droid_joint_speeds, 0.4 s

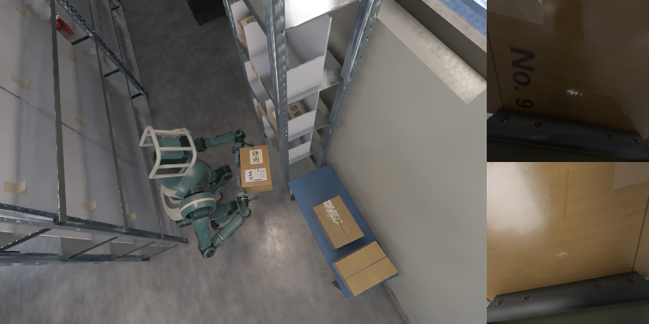R joints -25 29 -7 125 111 -57 5, 278 -71 240, 20 98 1, -1 1 -100, 79. L joints 8 15 -15 99 108 -98 13, 311 34 240, -42 -91 -1, 1 -1 100, 81. Torso joints 165. Base. Camera 375 -602 1619, -2 42 -91, 91 -36 -19

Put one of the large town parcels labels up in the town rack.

[0.00, 0.00, 0.00, 0.00, 0.00, 0.00, 0.00, 0.28, 0.00, 0.00, 0.00, 0.00, 0.00, 0.00, 0.00, 0.26, 0.000, 0.006, 0.025, 0.001]
